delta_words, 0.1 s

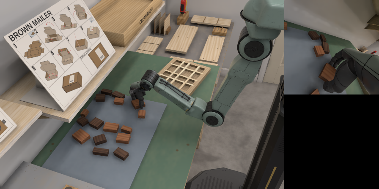R -54 1012 1169, 0 100 0, -40 0 92, 65, tips 19 14 149, 31 99 150, 9 98 150, -14 48 79. Base. Camera 1050, -2 64 77, 100 3 0

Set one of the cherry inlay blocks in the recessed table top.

R right 0 close 10t500506500i500496500m500495500r500500500 B500500500
